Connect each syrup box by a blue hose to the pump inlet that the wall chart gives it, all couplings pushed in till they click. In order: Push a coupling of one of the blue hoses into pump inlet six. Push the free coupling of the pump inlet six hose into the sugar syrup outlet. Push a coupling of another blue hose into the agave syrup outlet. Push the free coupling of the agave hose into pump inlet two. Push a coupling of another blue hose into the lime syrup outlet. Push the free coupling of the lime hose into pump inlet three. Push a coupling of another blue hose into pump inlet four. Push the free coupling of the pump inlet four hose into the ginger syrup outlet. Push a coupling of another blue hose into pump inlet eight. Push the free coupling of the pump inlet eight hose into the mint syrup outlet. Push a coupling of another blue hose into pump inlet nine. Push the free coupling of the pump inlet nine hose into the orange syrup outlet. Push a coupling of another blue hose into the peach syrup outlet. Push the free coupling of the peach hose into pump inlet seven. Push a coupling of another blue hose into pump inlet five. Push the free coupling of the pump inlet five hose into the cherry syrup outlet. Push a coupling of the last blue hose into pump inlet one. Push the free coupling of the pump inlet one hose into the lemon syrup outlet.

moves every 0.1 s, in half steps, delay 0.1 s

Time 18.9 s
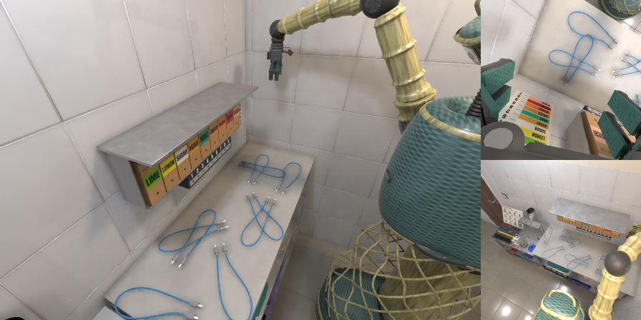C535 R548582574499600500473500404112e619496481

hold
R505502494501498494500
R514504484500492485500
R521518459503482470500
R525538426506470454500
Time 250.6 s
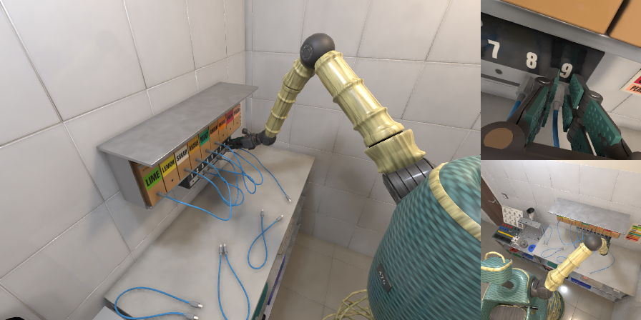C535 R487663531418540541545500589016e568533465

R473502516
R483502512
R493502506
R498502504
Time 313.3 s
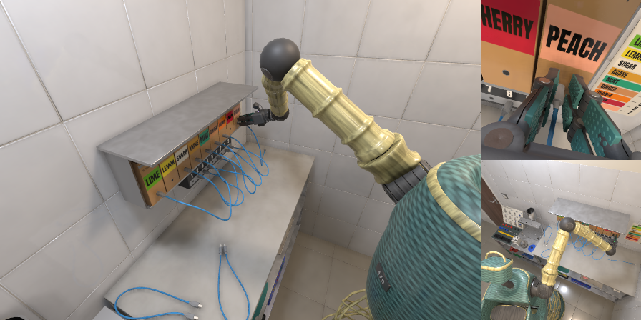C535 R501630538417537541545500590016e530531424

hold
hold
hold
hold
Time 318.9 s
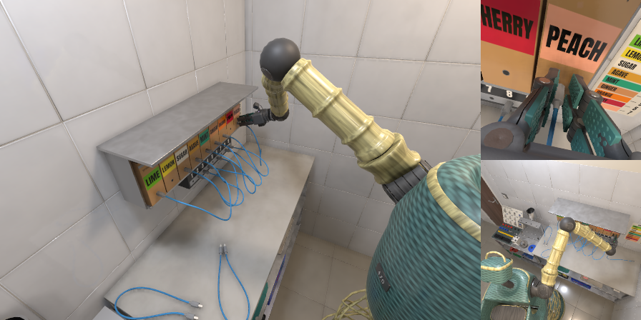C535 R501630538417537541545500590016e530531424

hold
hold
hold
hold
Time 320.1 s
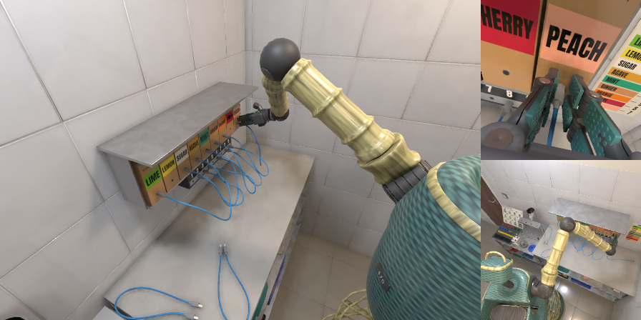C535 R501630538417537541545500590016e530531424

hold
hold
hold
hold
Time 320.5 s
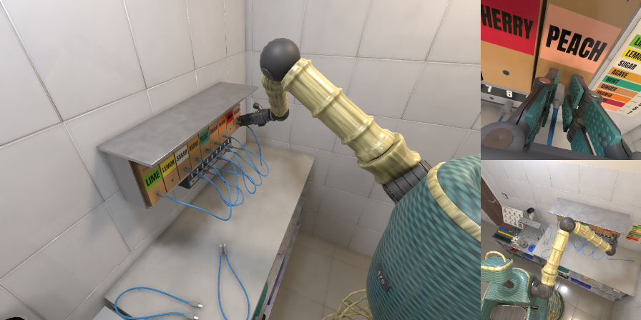C535 R501630538417537541545500590016e530531424

hold
hold
hold
hold
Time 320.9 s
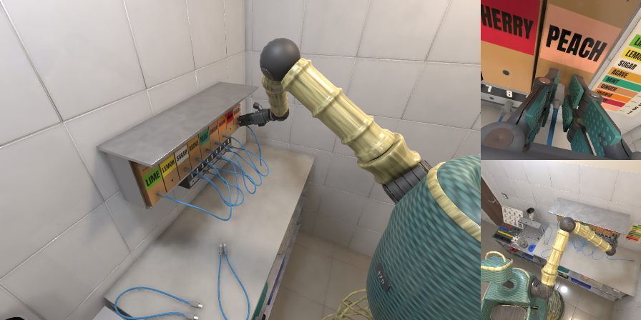C535 R501630538417537541545500590016e530531424

hold
hold
hold
hold
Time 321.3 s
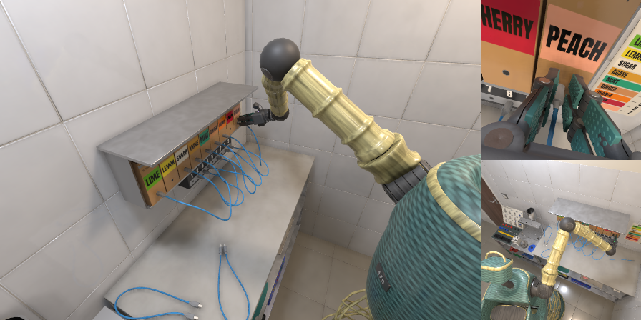C535 R501630538417537541545500590016e530531424

hold
hold
hold
hold
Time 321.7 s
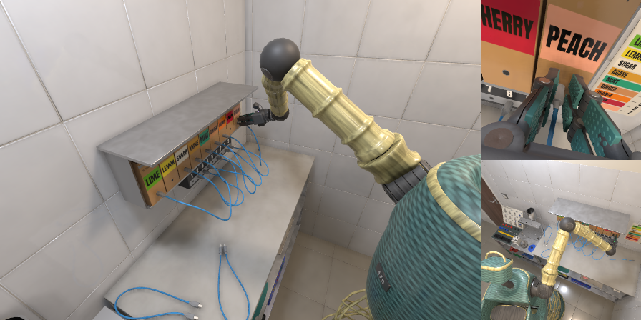C535 R501630538417537541545500590016e530531424

hold
hold
hold
hold
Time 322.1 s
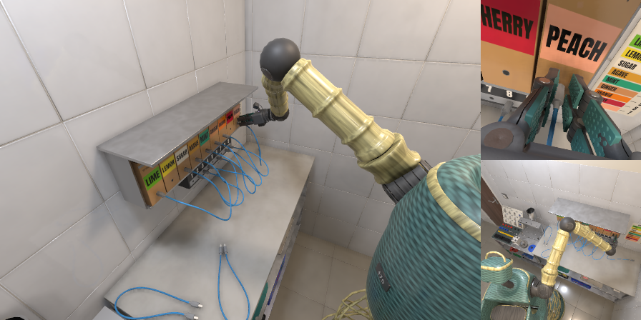C535 R501630538417537541545500590016e530531424

hold
hold
hold
hold
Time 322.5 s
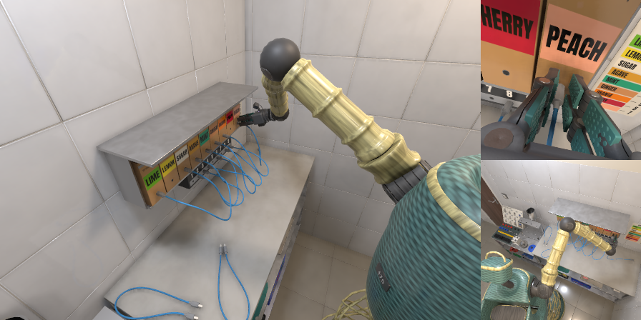C535 R501630538417537541545500590016e530531424

hold
hold
hold
hold
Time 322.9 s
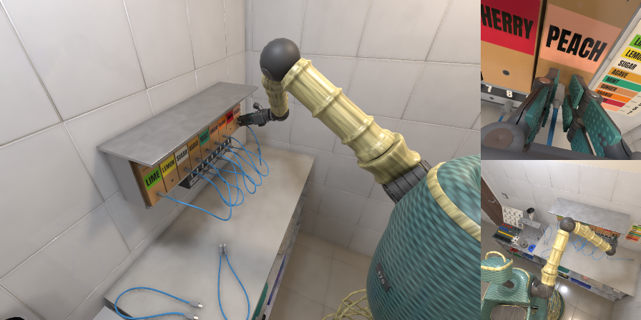C535 R501630538417537541545500590016e530531424

hold
hold
hold
hold
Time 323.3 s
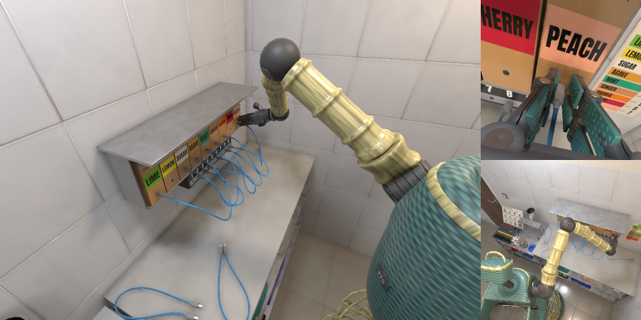C535 R501630538417537541545500590016e530531424

hold
hold
hold
hold
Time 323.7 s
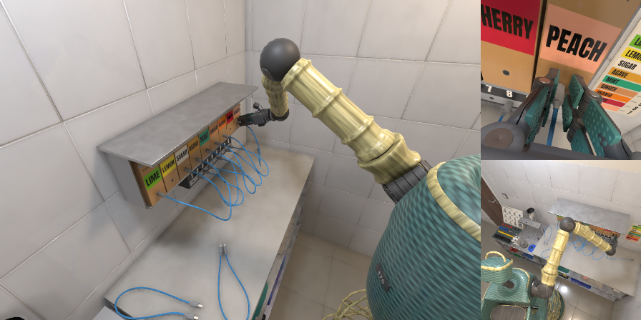C535 R501630538417537541545500590016e530531424

hold
hold
hold
hold
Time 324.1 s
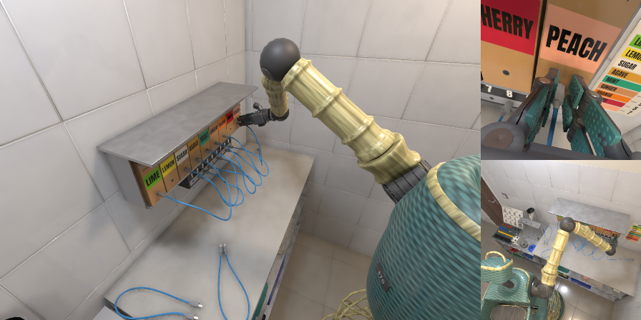C535 R501630538417537541545500590016e530531424

hold
hold
hold
hold
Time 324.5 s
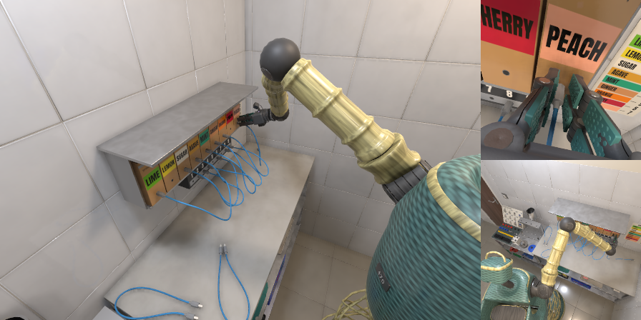C535 R501630538417537541545500590016e530531424

hold
hold
hold
hold
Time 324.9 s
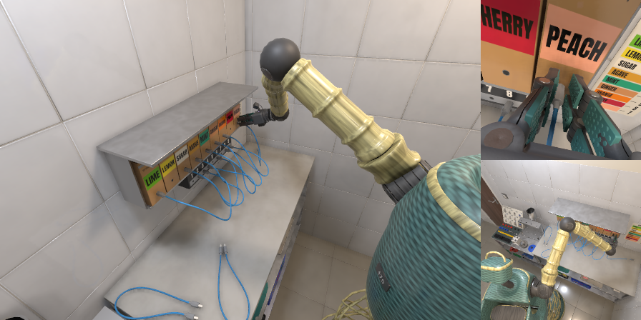C535 R501630538417537541545500590016e530531424

hold
hold
hold
hold
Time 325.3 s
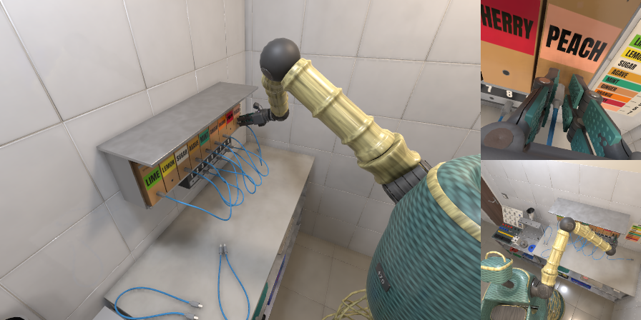C535 R501630538417537541545500590016e530531424

hold
hold
hold
hold
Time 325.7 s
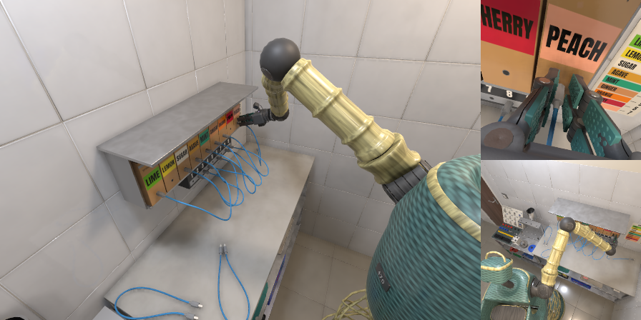C535 R501630538417537541545500590016e530531424

hold
hold
hold
hold
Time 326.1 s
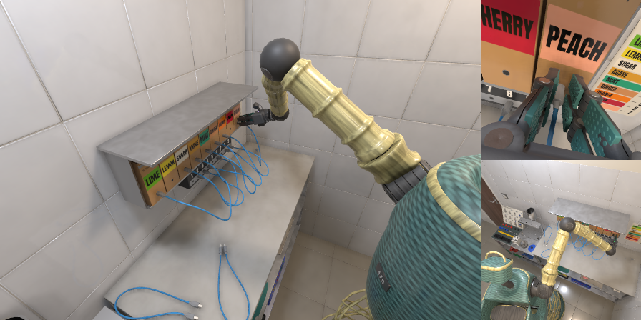C535 R501630538417537541545500590016e530531424

hold
hold
hold
hold
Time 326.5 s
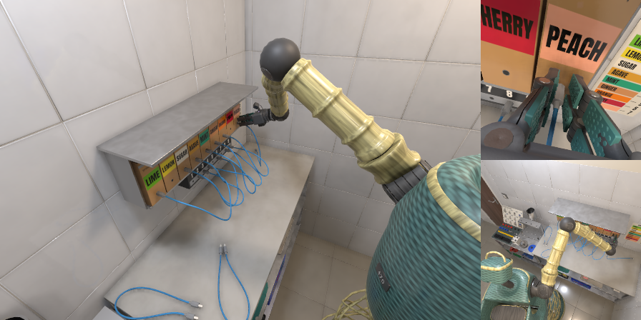C535 R501630538417537541545500590016e530531424

hold
hold
hold
hold
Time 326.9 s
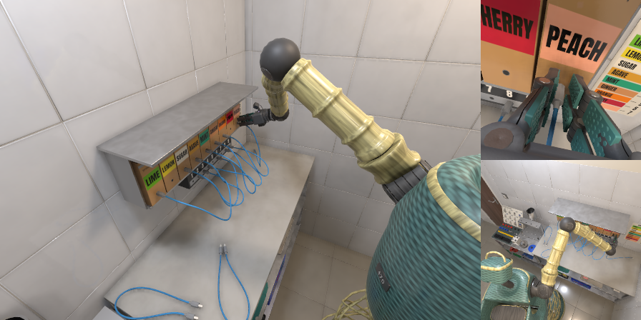C535 R501630538417537541545500590016e530531424

hold
hold
hold
hold
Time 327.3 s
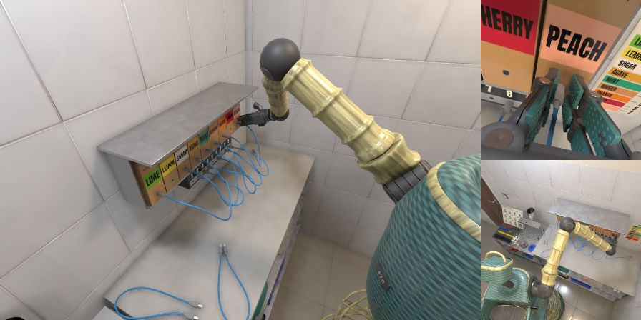C535 R501630538417537541545500590016e530531424

hold
hold
hold
hold
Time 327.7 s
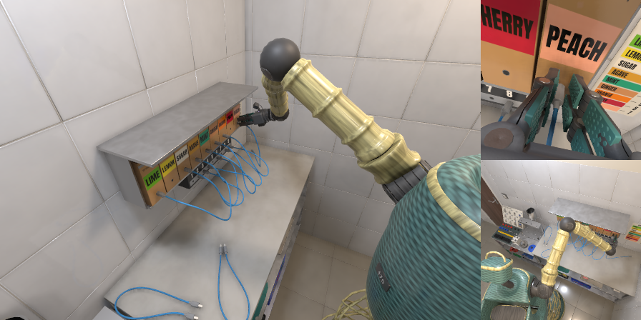C535 R501630538417537541545500590016e530531424

hold
hold
hold
hold
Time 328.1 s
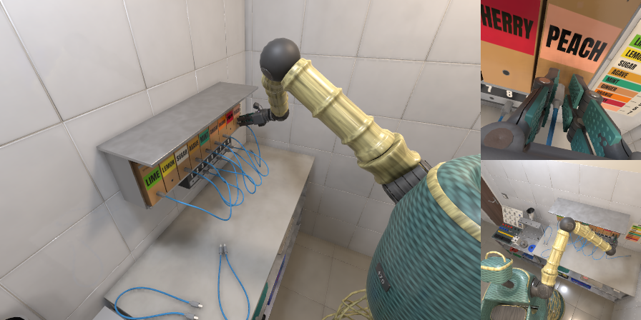C535 R501630538417537541545500590016e530531424

hold
hold
hold
hold
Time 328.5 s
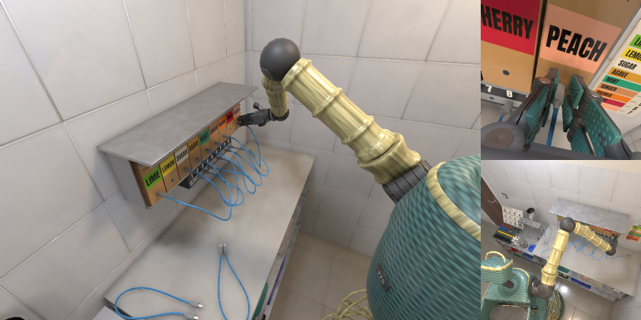C535 R501630538417537541545500590016e530531424

hold
hold
hold
hold
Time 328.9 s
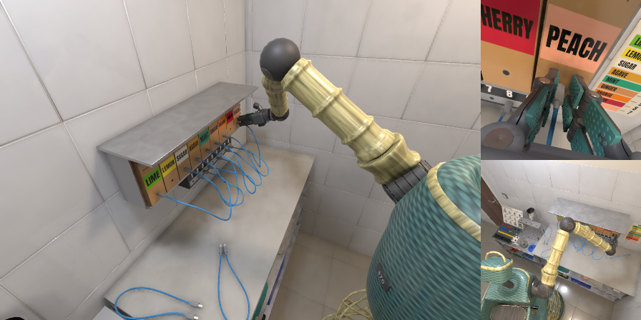C535 R501630538417537541545500590016e530531424

hold
hold
hold
hold
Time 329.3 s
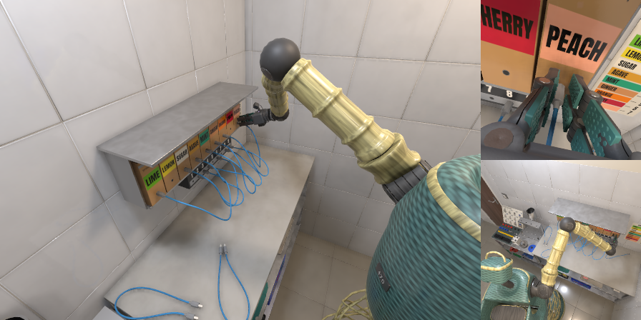C535 R501630538417537541545500590016e530531424

hold
hold
hold
hold
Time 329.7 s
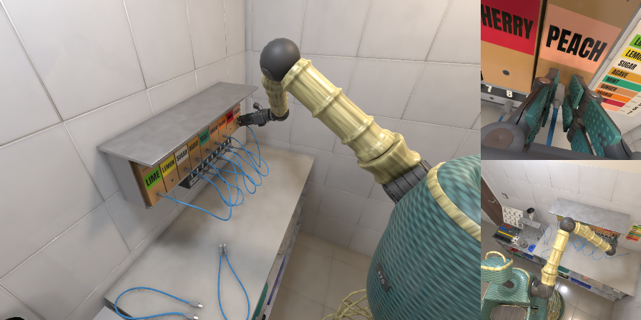C535 R501630538417537541545500590016e530531424

hold
hold
hold
hold
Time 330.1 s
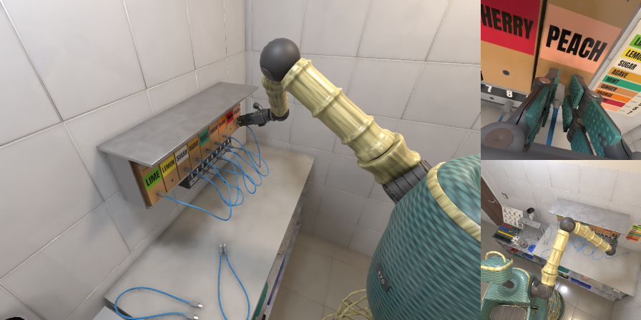C535 R501630538417537541545500590016e530531424

hold
hold
hold
hold
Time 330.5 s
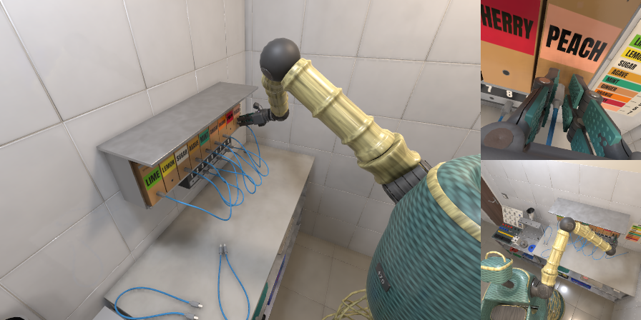C535 R501630538417537541545500590016e530531424

hold
hold
hold
hold
